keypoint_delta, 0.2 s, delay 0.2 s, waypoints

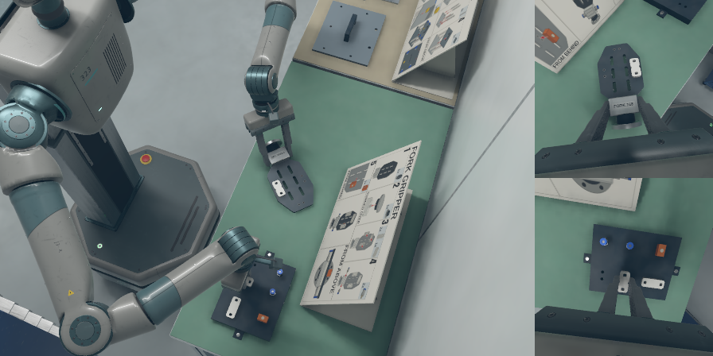R -70 1367 365, 0 100 0, -36 0 -93, 21. L 20 1381 727, 17 92 -36, -90 0 -43, 60. Base. Camera 1415, -1 90 43, 100 1 0

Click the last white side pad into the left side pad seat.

R544469574493500484500501526 L499499500510499505492499496 B500500499
